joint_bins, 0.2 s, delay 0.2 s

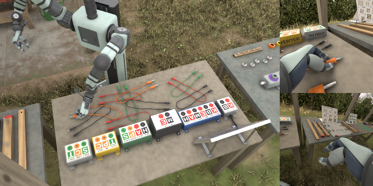R joints 157 16 -73 126 -72 -21 -20, 351 -370 253, 6 54 -84, 99 -11 0, 14, tips 12 21 105, 13 58 105, 5 36 63, -9 34 56. L joints 106 10 25 111 19 57 50, 540 107 14, 45 -54 -71, -77 -64 0, 5, tips 13 -26 104, 13 -52 106, 6 -37 63, -9 -34 56. Torso joints 715. Base. Camera 993 780 1238, -53 -25 -81, -43 90 0

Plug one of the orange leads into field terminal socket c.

128 128 128 128 128 128 128 44 128 128 128 128 128 128 128 128 128 128 128 128 130 129 129 129 129 127 128 0 129 124 126 129 132 126 128 128 127 128 128 127 128 128 128 128
